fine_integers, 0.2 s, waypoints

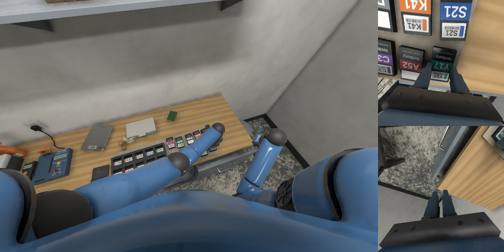R 381 -421 183, 25 -16 -96, 56 83 0, 13. L 458 -188 38, 0 0 -100, 26 -97 0, 45. Base. Camera 99 -4 869, 54 -3 -84, -6 -100 0
38096,-42057,18278,8339,27259,-1239,1316,45758,-18792,3806,-31124,-4150,-18,4508,0,0,0

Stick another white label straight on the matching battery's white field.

38114,-42051,18274,8338,27260,-1241,1316,45773,-18796,3835,-31126,-4152,-21,5216,4,3,1
